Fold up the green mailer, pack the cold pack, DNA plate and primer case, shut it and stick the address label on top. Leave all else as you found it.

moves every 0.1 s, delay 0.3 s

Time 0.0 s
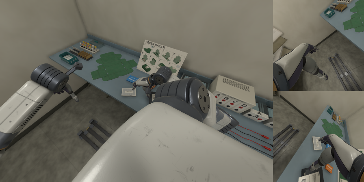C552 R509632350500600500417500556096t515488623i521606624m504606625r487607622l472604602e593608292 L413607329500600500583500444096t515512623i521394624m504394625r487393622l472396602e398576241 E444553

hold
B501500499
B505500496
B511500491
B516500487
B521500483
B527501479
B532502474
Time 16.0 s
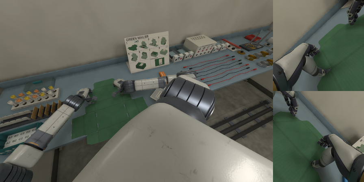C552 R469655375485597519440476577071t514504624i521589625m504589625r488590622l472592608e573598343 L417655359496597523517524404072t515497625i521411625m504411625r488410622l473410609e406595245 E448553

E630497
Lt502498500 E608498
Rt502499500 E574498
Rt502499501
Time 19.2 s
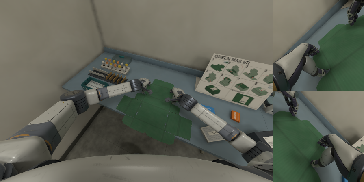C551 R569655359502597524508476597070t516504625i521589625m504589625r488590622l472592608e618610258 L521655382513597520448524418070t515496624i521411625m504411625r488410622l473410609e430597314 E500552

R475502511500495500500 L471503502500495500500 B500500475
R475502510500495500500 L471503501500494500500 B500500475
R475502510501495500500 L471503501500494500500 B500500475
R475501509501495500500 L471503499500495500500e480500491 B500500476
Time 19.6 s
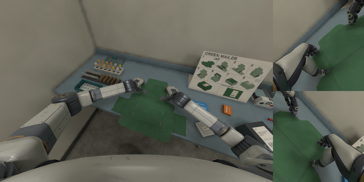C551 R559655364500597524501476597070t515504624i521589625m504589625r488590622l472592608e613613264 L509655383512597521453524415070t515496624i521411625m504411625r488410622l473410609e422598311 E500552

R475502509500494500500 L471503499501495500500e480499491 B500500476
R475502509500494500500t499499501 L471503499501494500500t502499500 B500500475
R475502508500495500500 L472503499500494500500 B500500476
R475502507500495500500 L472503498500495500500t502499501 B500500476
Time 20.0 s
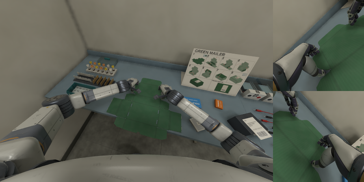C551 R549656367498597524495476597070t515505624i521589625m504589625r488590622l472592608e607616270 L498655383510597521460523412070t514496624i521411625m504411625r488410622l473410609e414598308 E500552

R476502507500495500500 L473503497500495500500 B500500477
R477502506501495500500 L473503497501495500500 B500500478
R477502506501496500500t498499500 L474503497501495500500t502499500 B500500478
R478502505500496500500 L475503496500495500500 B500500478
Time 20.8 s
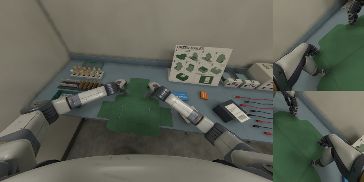C551 R528655373495597523481476595069t515505625i521589625m504589625r488590622l472592608e595619280 L475655381506597523472524407070t515495625i521411625m504411625r488410622l473410609e399597300 E500552

R483502503501496500500 L481503496500496500500 B500500484
R485502503500497500500 L483503496500496500500 B500500485
R486502502500497500500 L484503496501497500500 B500500486
R487502502t499499500 L486503497501497500500 B500500488
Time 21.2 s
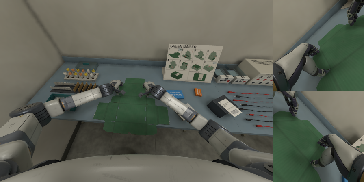C551 R520656374494597523475476594069t515505625i521589625m504589625r488590622l472592608e590619284 L466655380505597523477524406070t515496624i521411625m504411625r488410622l473410609e394596296 E500552

R488502502500498500500 L487503497 B500500489
R490502502500498500500 L489503497500498500500 B500500490
R492502501500498500500 L491503498500498500500 B500500492
R493502501 L493503498500498500500 B500500494
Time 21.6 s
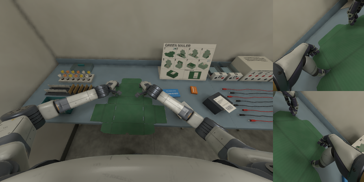C551 R514656375493597523472476593069t515505624i521589625m504589625r488590622l472592608e587619286 L460655378505597523481524405070t515496624i521411625m504411625r488410622l473410609e390595293 E500552

R495502501501499500500 L494503498 B500500495
R496502501501499500500 L496503499501499499500 B500500496
R498502500500499500500 L497503500t501500500
Rt499499501
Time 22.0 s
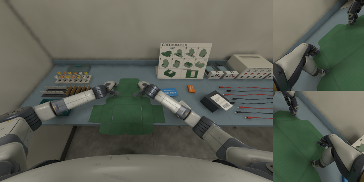C551 R510656375492597522469476592070t515504624i521589625m504589625r488590622l472592608e584619288 L456655377504597523484523404070t515495624i521411625m504411625r488410622l473410609e388595291 E500552

R501502501t500499501
L500503500
hold
hold
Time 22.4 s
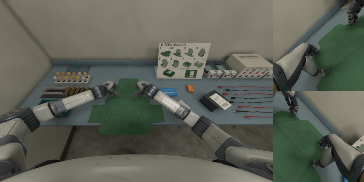C551 R508656375492597522468476592070t514504624i521589625m504589625r488590622l472592608e583619289 L455655377504597524485524404070t516496624i521411625m504411625r488410622l473410609e387595290 E500552

R504491503t501499499 L496491503500500500500
R508482500t501491499i500507500m500508500r500507500l500506498 L493480507t500506500i500495500m500494500r500495500l500494498
R511480479501498500500t501482498i500514500m500517500r500516500l499513494 L497466522t500516499i500484499m500483500r500483500l500490496
R512486452501497501500t500486499r500515500 L507460535500501500500t499515499
R513490438501496501500t500492499l500507496 L521466545499502500500t499510499l500493497
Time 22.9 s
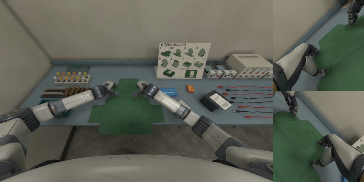C551 R509654375492597522468477592070t514504625i521589625m504589625r488590622l472592608e584618289 L454654377504597523485523404070t516495624i521411625m504411625r488410622l473410609e386594290 E500552

R513491436501496501500i500503499l500503498e534501465 L533481549498503501500l499493496e537489541
R512491436501496500500 L539490552498504501500t500501500i500499500e547490543
R512491437501496500500 L540491552499505501500e552490539
R511490436501495501500 L541491551499505500500l500499500e558490536
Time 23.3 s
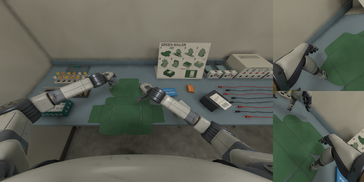C551 R513648363491597523466475591096t515488623i521603625m504605626r487605622l472603603e595619280 L455641387505597523484524404096t515510624i521395624m504395626r488394622l473401605e391588298 E500552

R509492438501496501500 L539492548499504500500l500501501e562488532
R502496450 L528496541l500501500
R494501464500498500500 L516500534500501501500
R489504473500499500500 L508503529
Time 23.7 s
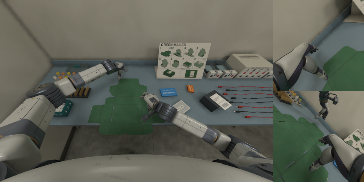C551 R517644336489596525461473588096t515488623i521604625m504606625r487606622l473602604e607618264 L471637408505598520478520405096t515512623i521394624m504394625r488393622l472395602e412584314 E500552

R488504473501499500500 L507502528501501500500
R483506466502499501500 L506501520
R475510455502500501500 L503500509
R468513448502500502500e474520461
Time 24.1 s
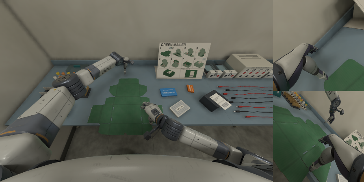C551 R517643318488596526458472586096t515488623i521604625m504606625r487606622l473602604e609619254 L482635424505598518474518405096t515512623i521394624m504394625r488393622l472399604e434580322 E500552

R464514446502500501500e473516459
R466523455502500501500e475512464
R469536468502500501500e476510473
R478535483
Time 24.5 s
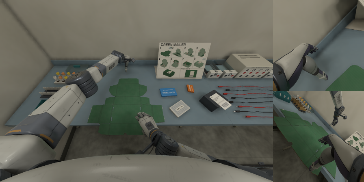C551 R506647299486595528458468585096t515488623i521604625m504606625r487606622l473602603e602626241 L484635431505598519474519405096t515512623i521394624m504394625r488393622l472399604e444578324 E500552

R489518493
hold
R501500501
hold
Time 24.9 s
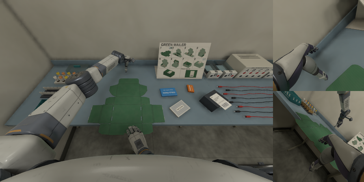C551 R494658285485594531458466584096t515488623i521604625m504606625r487606622l472602603e592630229 L484636431505598519474519405096t515512623i521394624m504394625r488393622l472399604e444578324 E500552

hold
R500501500
R500506500
R501511500
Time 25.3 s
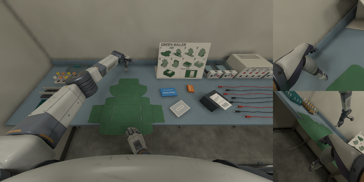C551 R493659285485594531458466584096t515488623i521604625m504606625r487606622l472602603e592630229 L484636431505598519474519405096t515512623i521394624m504394625r488393622l472399604e444578323 E500552

R501511500
R501509500
R500507500
R500508500i500502499
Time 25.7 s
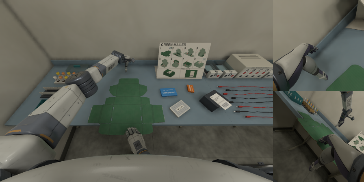C551 R494662285485594531458466584096t515488623i521604625m504606625r487606622l472603603e592630229 L484636430505598519474519405096t515512623i521394624m504394625r488393622l472399604e445578323 E500552

R500509501
R500509501
R500509501i500503499
R500508500
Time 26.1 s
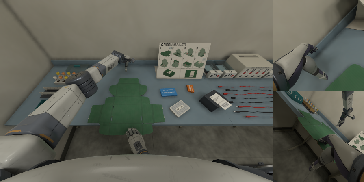C551 R494664285485594532458465584096t515488623i521604625m504607625r487606622l472603603e592630228 L484635431505598519474520405096t515512623i521394624m504394625r488393622l472399604e444578324 E500552

R500507500m500498501
hold
Rm500497501
Rm500497501
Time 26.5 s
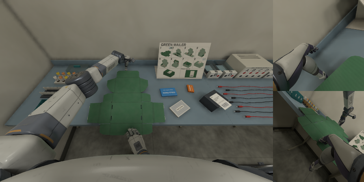C551 R494667285485594532458465584096t515488623i521604625m504608625r487606622l472603603e592630228 L484635431505598519474519405096t515512623i521394624m504394625r488393622l472399604e444578324 E500552

hold
Rm500496501
L500494497
L500484491
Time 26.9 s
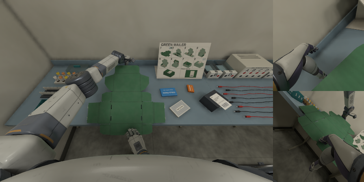C551 R494668285485594532458465584096t515488623i521604625m504608625r487606622l472603603e592630228 L484635431505598519474519405096t515512623i521394624m504394625r488393622l472399604e444578324 E500552

L499476485
L499473482
L500475480e468490498
L501479478
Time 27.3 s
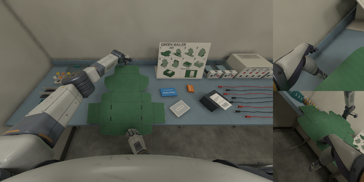C551 R494668285485594531458465584096t515488623i521604625m504606625r488606622l472603603e592630228 L484634429505598519474519405096t515512623i521394624m504394625r488393622l472399604e439578323 E500552

R499499503 L501486481499500500500
R498494508500500500500 L500494490
R496490513502500501500
R494491516m500502500 L500501500
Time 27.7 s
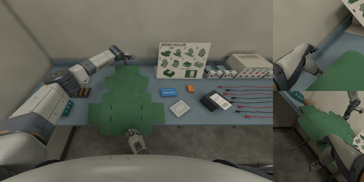C551 R494668285485594531458465584096t515488623i521604625m504606625r488606622l472603603e592630228 L484623422505598519474520406096t515512623i521394624m504394625r488393622l472399604e425575322 E500552

R491493518502500502500e492505514
R489495520503500502500m500503499
R488498523504500502500m500504499
R489502528504500502500m499505499
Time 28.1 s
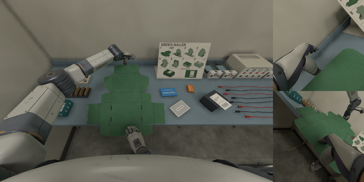C551 R493665289484593533458464583096t515488623i521604625m504603626r488606622l472603603e591631230 L484621418505598518474519405096t515512623i521394624m504394625r488393622l472399604e422574322 E500552

R492507526503501501500m499510500
R497512517m498512500
R499513505499500500500m499505500 L500499492499504497500t501502499
R501514500m499501501 L500492477497511492500
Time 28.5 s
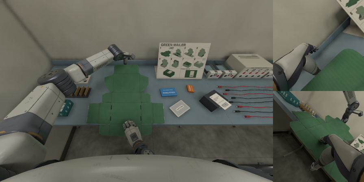C551 R488663297481591538459458581096t515488623i521604625m505596625r488606622l472603603e587633236 L484620418505598518474519405096t515511623i521394624m504394625r488393622l472399604e422574322 E500552

R501513499m499499501 L498488467494516489500
R501511500m499496501 L496487466493519487500t500503499
Rm500494501 L497488468492519487500
Ri501495502m500493502 L498491469492519487500
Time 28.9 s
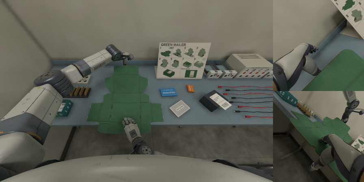C551 R486665302479589541460454580096t515488623i521608624m504612624r487608621l472603603e585634237 L484619414511598515468518407096t515511623i521394624m504394625r488393622l472399604e417575320 E500552

R501508500m500492502r500498501 L498496470491519488500
Ri501494502m500491502r500497501 L497503471490519488500
Rm500490502 L498511471489518488500t500500499
Ri500493502m500489502 L499518472490517489500t500499500
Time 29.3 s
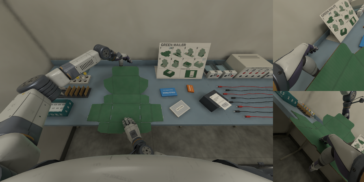C551 R486666303479588542460453579096t515488623i521609623m504612624r487608621l472603603e586634237 L484614399530595499448516416096t515513622i521394624m504394625r488393622l472399604e406577315 E500552

Rm500489502r500497500 L499526474491516491500
Ri500493503m500488503 L499536478491514493500t502497501e510518497
Ri500492503m500487503 L500543483493510496500t501497501
Rm500487503 L500546489497504498500t500498501
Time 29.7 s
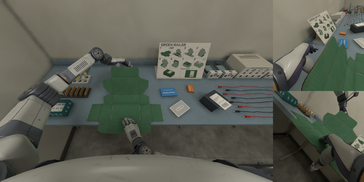C551 R486666303479588542461453579096t515488623i521608623m504611624r487608622l472603603e586634237 L483617386542588477430515430096t515513622i521394624m504394625r488393622l472399604e405584311 E500552

Rm500487502r500499501 L501547492499501499500t500501500
Ri501492502m500486502 L500548494t500502500
L500541490t500502500
Ri501493502m501486502 L500531481
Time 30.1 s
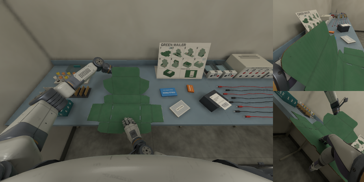C551 R486666303479588542461453579096t515488623i521607624m504610625r487606621l472603603e585634237 L483633378543582462421514440096t516510623i521394624m504394625r488393622l472399604e409592310 E500552

Rm500486502 L500514476e480508483
Ri500493502r500501500 L499495476
Rm500486502 L499485476
Rm500485503 L500484475
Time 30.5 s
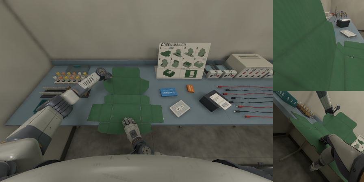C551 R486665303479588542461453579096t515488623i521605624m504608625r487605622l472603603e585634237 L483649373543582462421514440096t515512623i521394624m504394625r488393622l472399604e411600306 E500552

Rr500501500 L500488472t501501500
Ri500492502 L500492470t505504499
Ri500491502m500485502 L502496468t509506499
Ri500490503 L504499469t511507499
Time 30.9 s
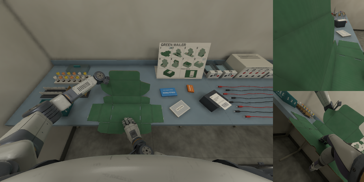C551 R486665303479588542461452579096t515488623i521605624m504608625r487606622l472603603e585634237 L483646363543582463421514440096t511509624i521394624m504394625r488393622l472399604e400599299 E500552

Ri500489503m500485502 L508504471t511506499e487498487
Ri500488503 L511509474t509505499
L512511481
L509511488t506501500
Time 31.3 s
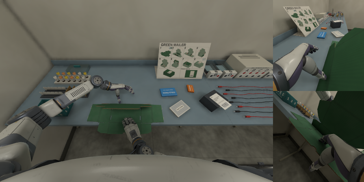C551 R486665303479588543461452579096t515488623i521604624m504607625r487607622l472603603e586634237 L483643352543582463421514440096t510510623i521394624m504394625r488393622l472399604e392599292 E500552

L508512492t508499501
Ri499489502 L506513494t509496502
Rm500488502 L505512496t510494503
Lt509492503
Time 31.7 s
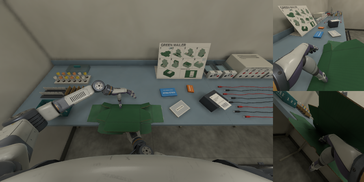C551 R486665303478588543461452579096t515488623i521602625m504605625r487607622l472603603e586634237 L487645343542583463421514441096t512517621i521394624m504394625r488393622l472399604e391599291 E500552

Ri500488503 Lt507491503
Lt506490504
Rm501489502 Lt505490504
Ri500490502 Lt504490504
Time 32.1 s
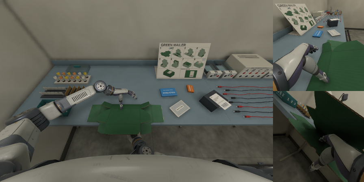C551 R486665303478588543461452578096t515488623i521602625m504605625r487607622l472603603e585634237 L488646343541583462420512441096t517518621i521394624m504394625r488393622l472398604e392599292 E500552

Lt501490503
Rm500490501 Lt499491503
hold
Ri499489502 Lt496493502
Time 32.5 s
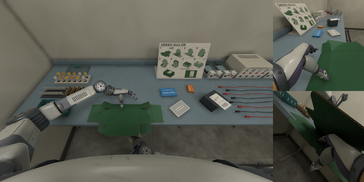C551 R486665303478588543461452578096t515488623i521602625m504605626r487607622l472603603e586634237 L488647343541583461420512441096t521514622i521394624m504394625r488393622l472398604e392599292 E500552

Lt494494501
Rm500490502 Lt493495501
Ri499488503m500491502 Lt492496501
Ri499487503 Lt491496501
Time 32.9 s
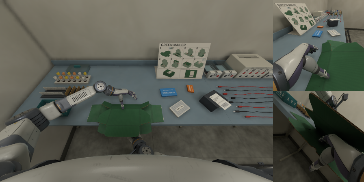C551 R486665303478588543461452579096t515488623i521602625m504605625r487607622l472603603e585634237 L489646343541582461421512440096t522510624i521394624m504394625r488393622l472398604e392599292 E500552

R502510500492501496500i499488503e498502510 L500510499t491496500
R502506501485501492500i500489502 L497511502502500498500t490497500
R502503501480500489500 L496511503t490497500
R502502501478500488500m500491501 L497511503t487498500
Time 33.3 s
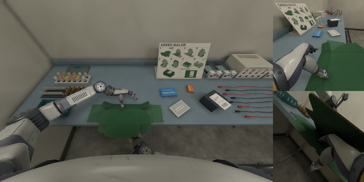C551 R486665303478588543461452579096t515488623i521602625m504606626r487607622l472603603e585634237 L489646343542582461421512440096t520510624i521394624m504394625r488393622l472398603e392599292 E500552

R501502501477500488500i499489502m500492501 Lt484499499
R501502501477500488500i499489503 Lt483499499
R501502501477500488500i499489503 Lt484501498
R501502501477500488500i499492501 Lt484501498l500498499
